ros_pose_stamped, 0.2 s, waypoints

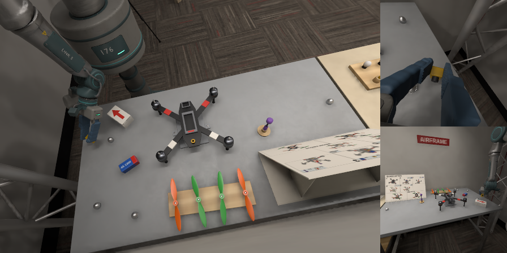R 478 -253 67, 42 -61 -68, -83 -55 -1, 25. Base. Camera 968 73 684, -45 10 -89, 45 89 -12
pose: {position: {x: 0.4776, y: -0.2533, z: 0.0674}, orientation: {x: 0.806, y: -0.435, z: 0.357, w: 0.184}}
gripper: {position: 0.0245}
base: {forward: 0.0000, left: 0.0000, turn_left: 0.000}

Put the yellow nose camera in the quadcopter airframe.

pose: {position: {x: 0.4970, y: -0.2104, z: 0.0885}, orientation: {x: 0.821, y: -0.406, z: 0.362, w: 0.172}}
gripper: {position: 0.0003}
base: {forward: -0.0001, left: -0.0002, turn_left: 0.000}
